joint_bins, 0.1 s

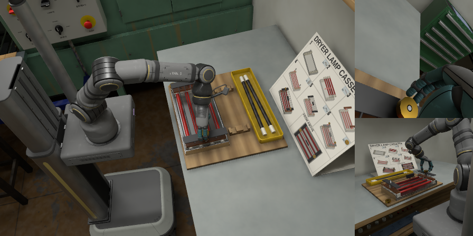R joints 39 33 46 95 -56 86 131, 466 -128 100, 0 0 -100, -31 -95 0, 34, tips 12 16 104, 20 63 105, 5 63 105. Torso joints 522. Base. Camera 438 -778 1009, -6 63 -78, 99 -8 -13

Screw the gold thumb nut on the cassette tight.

144 113 135 146 125 95 98 107 128 128 128 128 128 128 128 128 128 128 128 128 128
